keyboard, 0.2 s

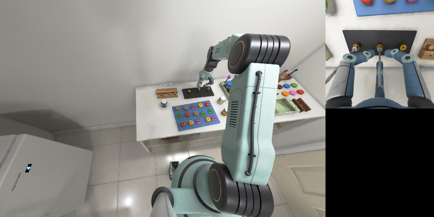R 294 630 562, 0 100 0, -93 0 37, 27, tips 0 -22 146, 19 11 147, -18 10 146. Base. Camera 731, 0 87 49, 100 0 0

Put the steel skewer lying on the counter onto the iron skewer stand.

> r24
